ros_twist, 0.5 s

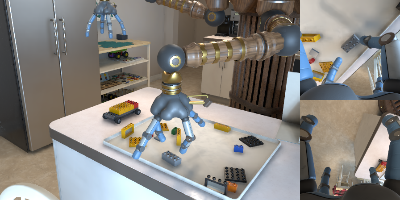R 752 -349 1233, 0 0 -100, 0 100 0, 195, tips 0 -110 179, 109 0 179, 0 109 179, -109 0 179. L 759 577 989, -6 -2 -100, -31 95 0, 74, tips 0 47 179, 146 0 158, 0 -47 179, -146 0 157. Base. Camera 1128 1309 1439, -35 -87 -35, -93 37 1

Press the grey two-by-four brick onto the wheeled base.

right_twist: {linear: {x: 0.000, y: 0.000, z: 0.000}, angular: {x: 0.00, y: 0.00, z: 0.00}}
right_gripper: {position: 0.195}
right_thumb: {thumb_x: 0.000, thumb_y: 0.000, thumb_z: 0.000}
right_index: {index_x: 0.000, index_y: 0.000, index_z: 0.000}
right_middle: {middle_x: 0.000, middle_y: 0.000, middle_z: 0.000}
right_ring: {ring_x: 0.000, ring_y: 0.000, ring_z: 0.000}
left_twist: {linear: {x: 0.000, y: 0.000, z: -0.031}, angular: {x: 0.00, y: 0.00, z: 0.00}}
left_gripper: {position: 0.074}
left_thumb: {thumb_x: 0.000, thumb_y: 0.000, thumb_z: 0.000}
left_index: {index_x: 0.000, index_y: 0.000, index_z: 0.000}
left_middle: {middle_x: 0.000, middle_y: 0.000, middle_z: 0.000}
left_ring: {ring_x: 0.000, ring_y: 0.000, ring_z: 0.000}
cmd_vel: {linear: {x: 0.000, y: 0.000}, angular: {z: 0.000}}
